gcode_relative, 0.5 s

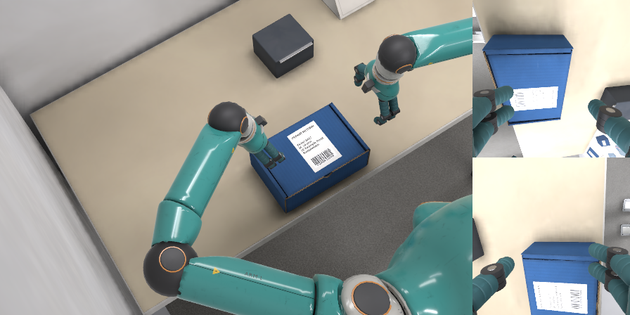R 475 -106 979, 23 0 -97, -97 3 -23, 79, tips 0 -49 145, 12 48 147, -12 48 147. L 508 154 1001, 16 -37 -91, 98 0 17, 79, tips 0 49 146, 12 -48 146, -12 -48 146. Base. Camera -159 493 2315, 44 -18 -88, -52 -85 -9

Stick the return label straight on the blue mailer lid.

M2
